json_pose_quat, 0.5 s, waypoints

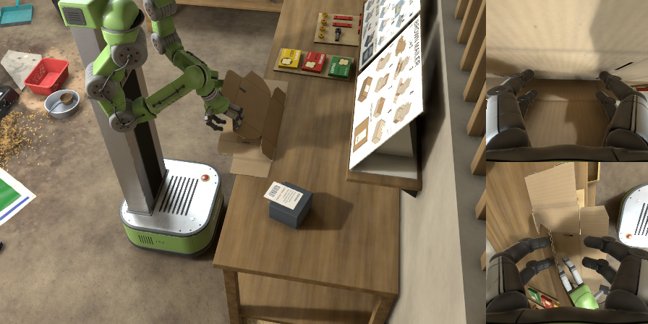R 369 -116 912, 42 0 -91, -90 8 -42, 46, tips 18 -31 133, 18 31 130, -18 31 131, -18 -31 131. L 446 62 830, 81 0 -58, 0 100 0, 100, tips 19 57 147, 18 -59 147, -18 -58 147, -18 58 146. Base. Camera 739 -1423 2286, -16 63 -76, 98 20 -4
{"right": {"position": [0.369, -0.116, 0.912], "rotation": [0.160, -0.662, 0.718, -0.145], "gripper": 0.046, "thumb": [0.018, -0.031, 0.133], "index": [0.018, 0.031, 0.130], "middle": [-0.018, 0.031, 0.131], "ring": [-0.018, -0.031, 0.131]}, "left": {"position": [0.446, 0.062, 0.830], "rotation": [0.456, -0.001, 0.890, -0.001], "gripper": 0.100, "thumb": [0.019, 0.057, 0.147], "index": [0.018, -0.059, 0.147], "middle": [-0.018, -0.058, 0.147], "ring": [-0.018, 0.058, 0.146]}, "base": [0.000, 0.000, 0.000]}

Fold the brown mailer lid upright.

{"right": {"position": [0.385, -0.118, 0.911], "rotation": [0.162, -0.665, 0.715, -0.144], "thumb": [0.019, -0.030, 0.132], "index": [0.018, 0.031, 0.131], "ring": [-0.018, -0.030, 0.131]}, "left": {"position": [0.460, 0.061, 0.816], "rotation": [0.448, -0.007, 0.894, 0.003], "thumb": [0.021, 0.050, 0.147], "index": [0.018, -0.064, 0.146], "middle": [-0.018, -0.059, 0.147], "ring": [-0.018, 0.059, 0.147]}, "base": [-0.017, 0.000, 0.002]}
